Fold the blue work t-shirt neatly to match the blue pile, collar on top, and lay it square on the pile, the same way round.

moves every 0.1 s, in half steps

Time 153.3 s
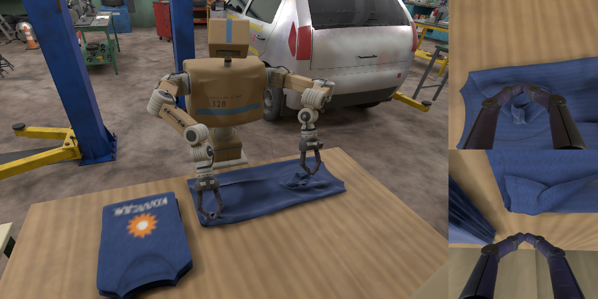C537 R493683392518574435596500527000t500495646i500508646e441610471 L595673446512588455404500473000t500506646i500493646e615613521

R499516502 L503520488e485496489
R499512502 L502524485502500501500e484498491
R499514502 L501532487e485502486
R499514502 L500538488502502501500e485508489
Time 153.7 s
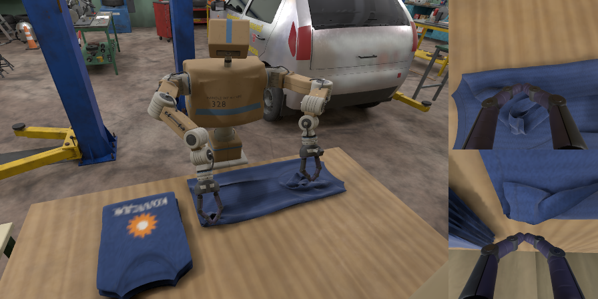C537 R493687392518574435596500527000t500495646i500508646e441612471 L596680442512589456404500473000t500506646i500493646e613613519

R500512504 L500542493
R500510504 L499542497502500501500
R499510502 L498538499
R499506502 L500528500
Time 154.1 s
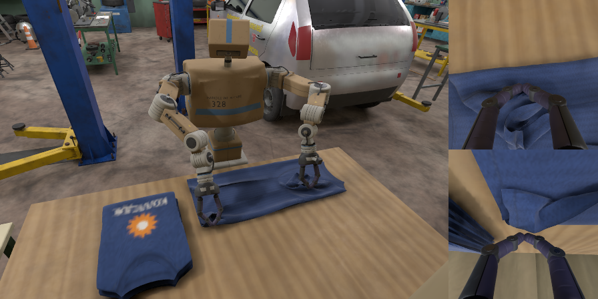C537 R493690392518574435596500527000t500495646i500508646e442614470 L596689441512590458404500473000t500506646i500493646e611616518

R500502504 L499514502500500500500
hold
Li500503499
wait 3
L500496504
hold
Ri500497499
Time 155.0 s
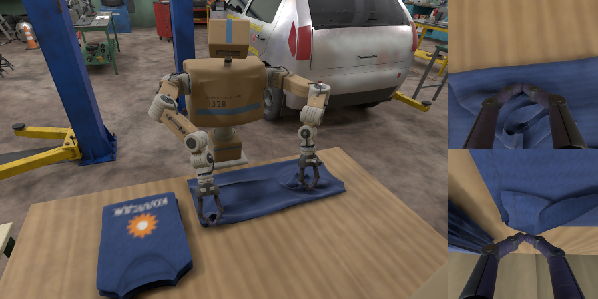C537 R493690392518574435596500527000t500495646i500508646e442615470 L596690441512590458404500473000t500506646i500492646e611617518

L500498504
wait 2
Lt500489494i500517491
R498498503 Lt500479487i500531480
R496498511503500499500 L495498516502500501500t500473482i500538471
R493498519 L493500531504500500500i500538472
